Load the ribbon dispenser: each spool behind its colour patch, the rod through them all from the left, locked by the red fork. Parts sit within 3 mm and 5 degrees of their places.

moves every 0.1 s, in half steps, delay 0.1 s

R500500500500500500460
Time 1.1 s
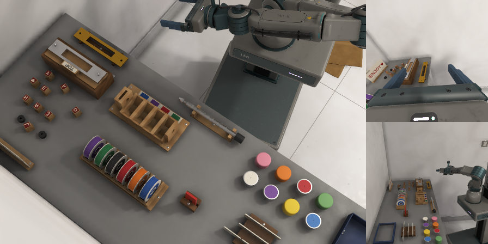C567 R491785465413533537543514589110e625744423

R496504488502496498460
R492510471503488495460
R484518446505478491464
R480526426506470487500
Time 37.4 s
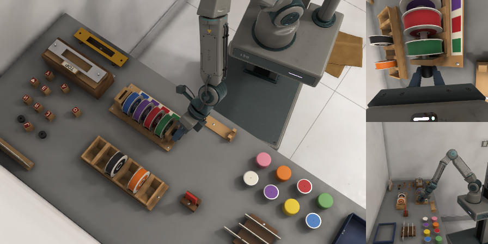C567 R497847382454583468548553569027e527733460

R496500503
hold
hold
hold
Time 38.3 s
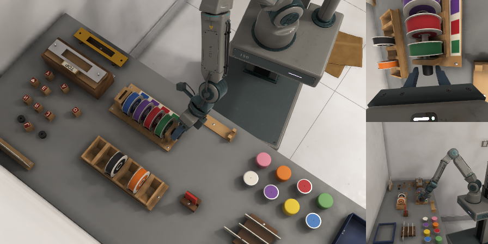C567 R499842384454583468548553570044e532728463

R516474469512470512500
R515478460512466514500
R512482456512464516500
R512484456512464514500
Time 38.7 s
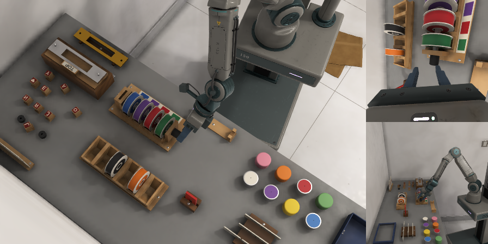C567 R502836377454581464527551582044e534727461

R512484454512464514500
R512486454512464514500
R512486454512466516500
R512488456512466516500
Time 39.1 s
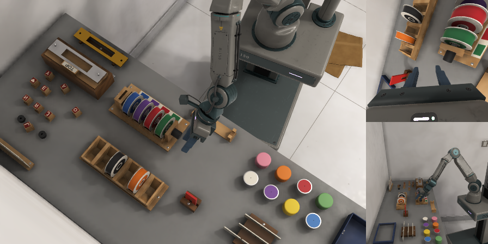C567 R504833368456580460500544590044e534728457

R512488456512466514500
R512490454512464514512e490514483
R512490454512464514500e490516483
R514492454512464514500e491516481
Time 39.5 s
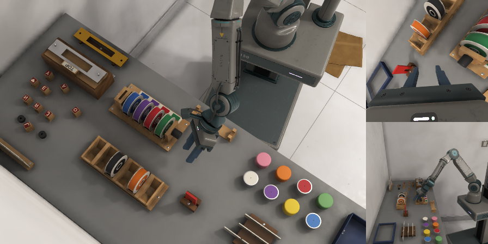C567 R506831359457579457474535590044e533731453

R514490454512466516500e493516479
R514492454512466516500
R512496454512466514500
R514496454512464514500
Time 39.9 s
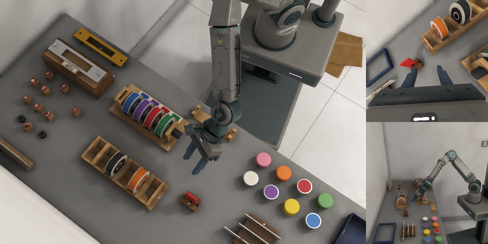C567 R509829350459579454450523584056e531734449

R514496454512464514500
R514496454512464516500
R512500456512466514500
R510500458512468514500
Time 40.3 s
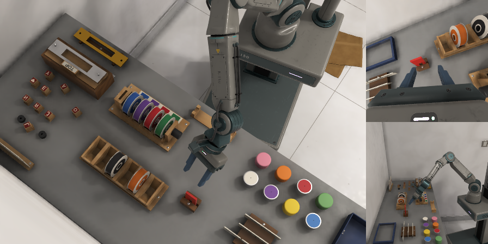C567 R511829340463580452429509570056e530739444

R509500466510474511500
R509500475505480507500
R504500487503490504500
hold
